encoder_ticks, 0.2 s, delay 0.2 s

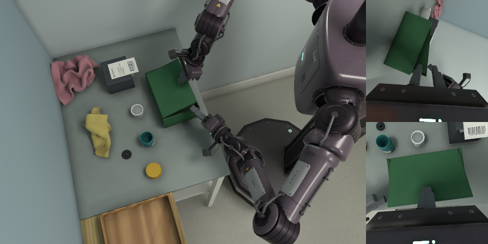R joints 103 23 -111 100 -58 -8 -41, 532 -16 927, 33 17 -93, 46 -89 0, 0. L joints 60 64 -123 121 48 -8 -22, 459 96 911, 78 -61 -14, 28 13 95, 24. Torso joints 717. Base. Camera 404 610 1953, 8 -40 -91, -99 -17 -1
3225,2310,784,3191,1389,1962,1585,0,2731,2771,651,3422,2592,1954,1797,24,717,0,0,2048

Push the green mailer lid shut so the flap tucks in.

3224,2309,783,3190,1389,1963,1585,0,2725,2794,642,3438,2598,1970,1785,24,717,0,0,2048
